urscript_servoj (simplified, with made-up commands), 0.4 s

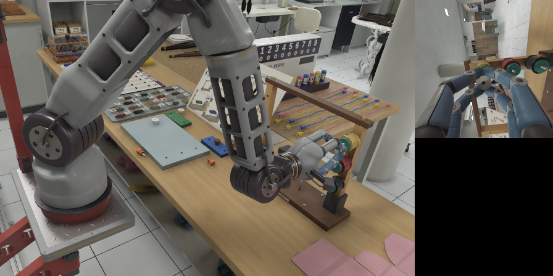R joints 52 33 129 -54 -77 -161, 776 -334 252, 100 0 -3, -3 7 -100, 0, tips 18 -8 146, 18 8 146, -18 7 145, -18 -7 145. Torso joints 440. Base. Camera 120 -678 648, 54 67 -51, 81 -59 8
servoj([0.9153, 0.5761, 2.2444, -0.9468, -1.3507, -2.8082])
rq_move(255)
set_thumb([0.018, -0.008, 0.146])
set_index([0.018, 0.008, 0.146])
set_middle([-0.018, 0.007, 0.145])
set_ring([-0.018, -0.007, 0.145])
set_torso([0.440])
set_base([0.000, 0.000, 0.0000])

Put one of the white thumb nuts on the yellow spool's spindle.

servoj([0.8790, 0.5895, 2.2104, -0.9128, -1.3280, -2.7986])
rq_move(252)
set_thumb([0.019, -0.009, 0.146])
set_middle([-0.018, 0.008, 0.146])
set_ring([-0.018, -0.008, 0.146])
